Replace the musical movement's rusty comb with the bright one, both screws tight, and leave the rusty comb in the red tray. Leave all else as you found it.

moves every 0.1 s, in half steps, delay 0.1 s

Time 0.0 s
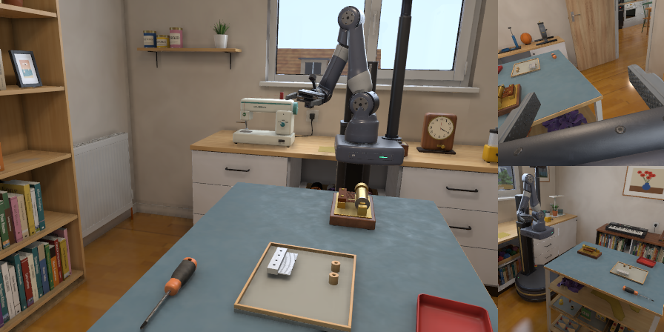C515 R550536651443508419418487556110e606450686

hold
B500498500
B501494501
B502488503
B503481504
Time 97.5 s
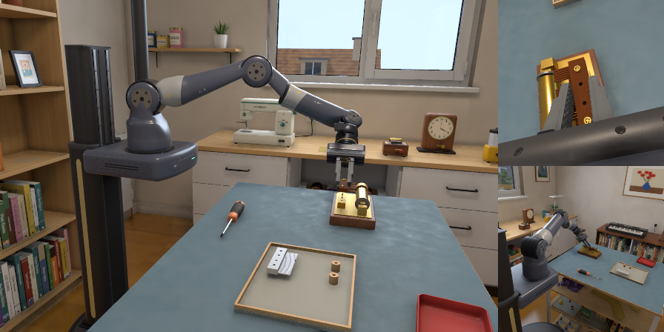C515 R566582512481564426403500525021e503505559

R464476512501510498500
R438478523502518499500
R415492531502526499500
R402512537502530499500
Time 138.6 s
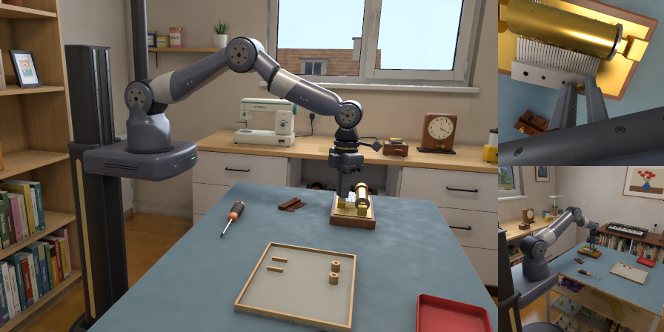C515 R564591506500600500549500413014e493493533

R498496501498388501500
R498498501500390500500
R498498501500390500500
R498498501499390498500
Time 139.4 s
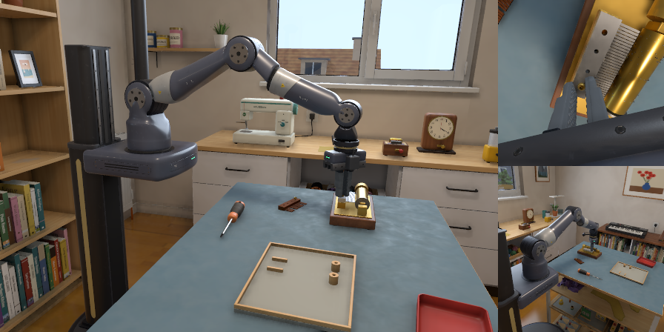C515 R564590507500600499582500557014e493493534

R498498501500390500500
R498500501500390500500
R498500501499390498500
R498498501499390498500
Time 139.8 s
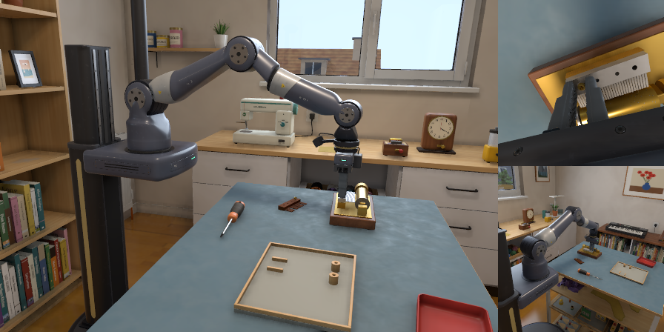C515 R564590507500600500512500599014e493493533

R498496499498390499500
R499498498498390501500
R498498501498390501500
R498500501500388500500
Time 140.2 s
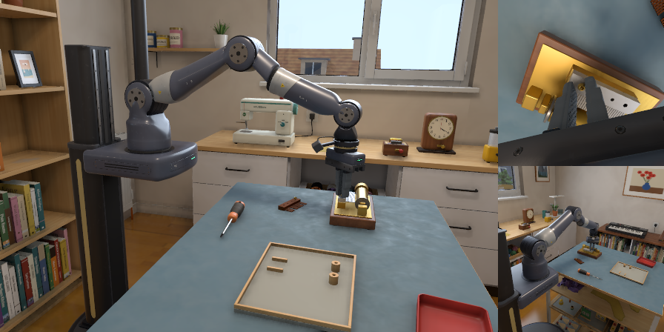C515 R564590506500600500435500576014e493493533

R498498501499390498500
R498500501499390498500
R498500501498390501500
R498500501498390501500
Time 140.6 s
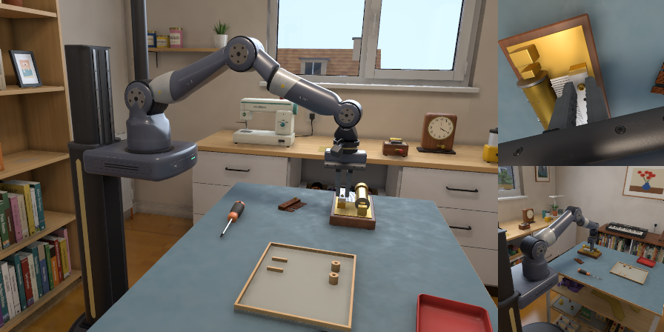C515 R564590507500600501400500502014e493493533

R498498501499404498486
R498498501499482498500
R498498499500566500500
R498500501502602499500
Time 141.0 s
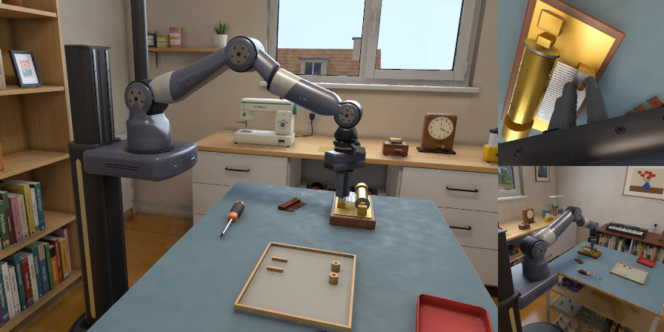C515 R564590507500600500406500467014e493493533

R498500499502610499500
R498498501502612501500
R498498501501610502500
R498498501500610500500
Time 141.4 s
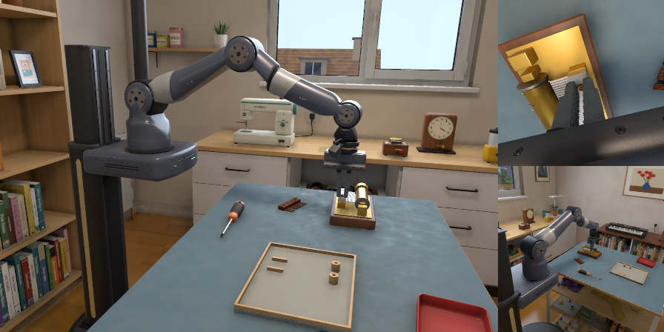C515 R564591507500600500412500548008e493493533

R498498501500610500500
R498498501502610499500
R498498501502610499500
R498498499502612499500
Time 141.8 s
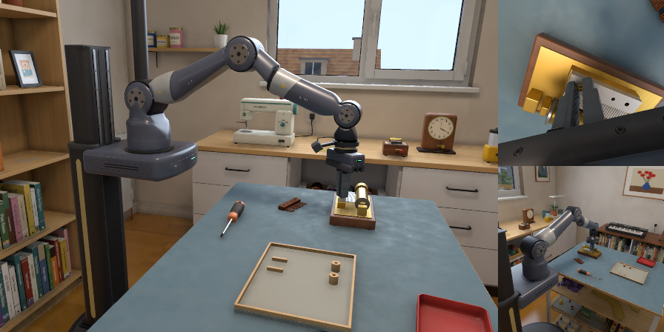C515 R564591507500600500476500597008e493493534

R498498499502610499500
R498498499502610499500
R498498499502612499500
R498498499502610499500
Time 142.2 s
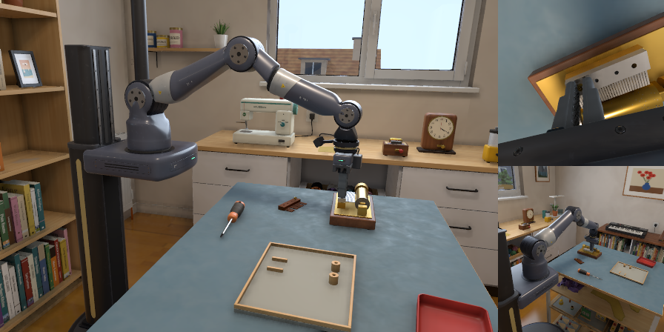C515 R564591507500600500556500583008e493493534

R498498499502610499500
R498498499500610500500
R498498499500610500500
R498498499502610499500
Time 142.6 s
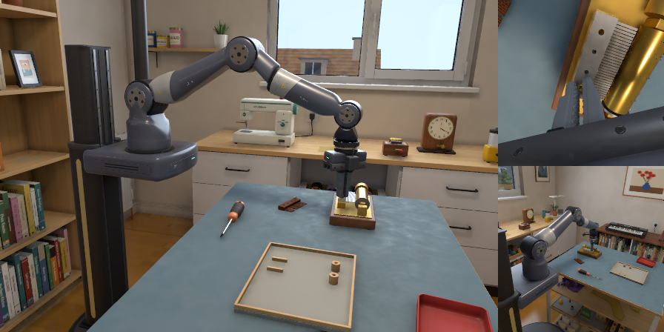C515 R564591507500600500599500514008e493493534

R498498499502610499500
R498498499500612500500
R498498499500612500500
R498498499500612500500
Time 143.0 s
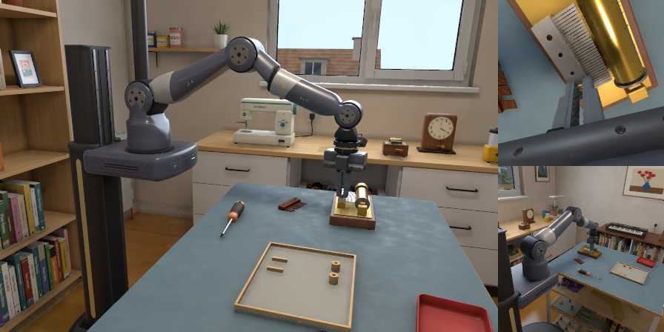C515 R564591507499600500577500436008e494493533

R498498499502610499500
R498498499502610499500
R498498499500604500500
R498498499500566500500
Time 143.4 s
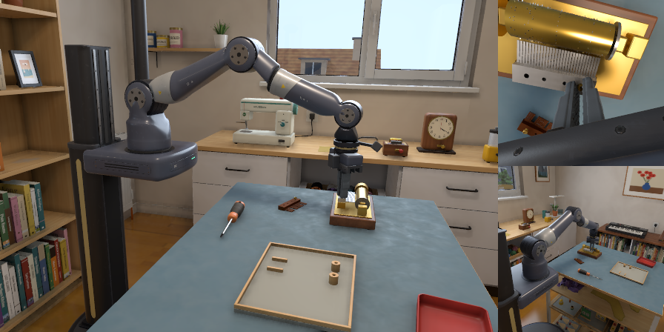C515 R564591507500600500505500400008e493493533

R498498499500522500500
R498498499500504500500
hold
R498498499500500500510
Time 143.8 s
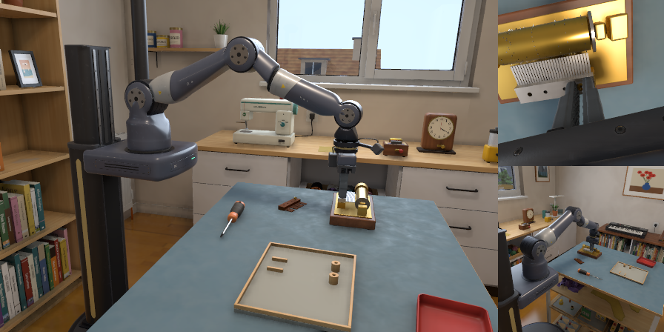C515 R564591507500600500486500401008e493493533

R498498499500500500508
hold
hold
R499496502500498500500
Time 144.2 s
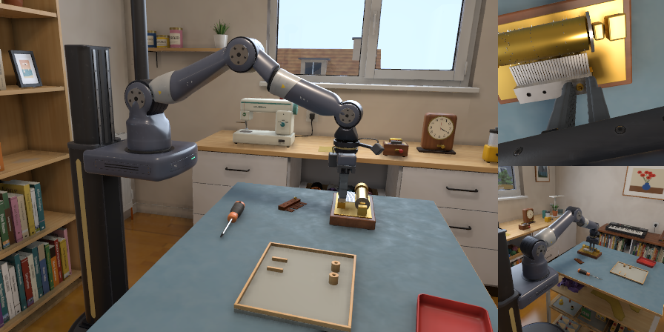C515 R564591506500600500485500401016e493493533

R497482503500494500500
R495466503500484500510
R490462509499460498500
R487466514499436498500
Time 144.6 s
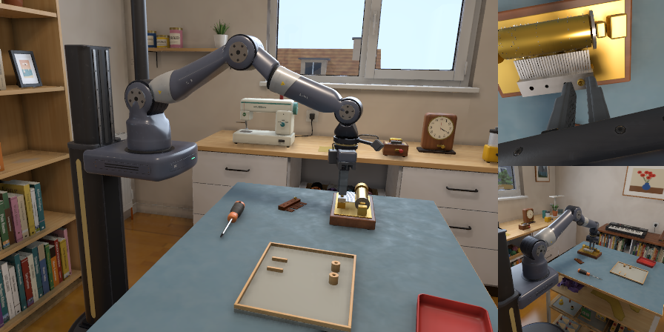C515 R563586507500600500495500400020e492489534

R482476517500418500500
R480486518498408501500
R479496520498404501500
R479500520500404500500
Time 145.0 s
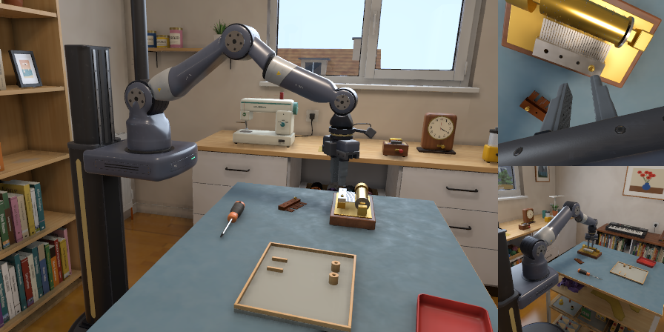C515 R560582511500600499555500417026e489482537

R480504520500402500500
R480504520500402500500
R479506520500402500500
R479506520500404500500
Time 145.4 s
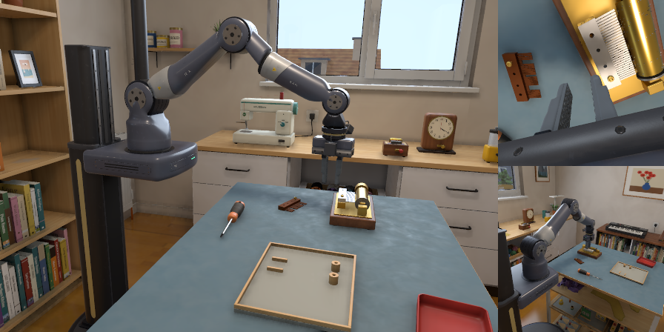C515 R556583515500600500597500476026e488479539

R480506520500404500500
R480508520500404500500
R478510518500404500500
R480510520499404498500
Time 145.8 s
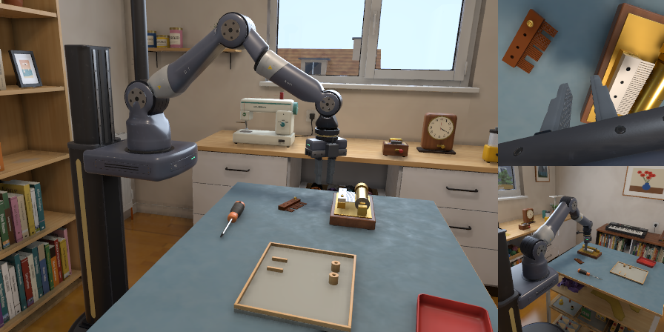C515 R552585520500600500588500547026e486476541

R480510520499402498500
R479512520498402501500
R479514520498402501500
R479514520500402500500
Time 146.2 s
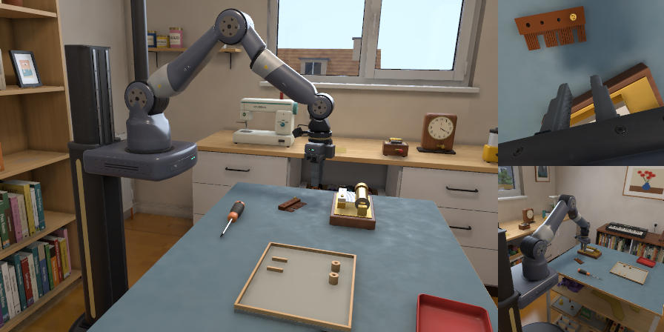C515 R547588524500600500533500594026e485474543

R480516520500404500500
R480520520499404498500
R480526518500410500500
R481526515498416501500
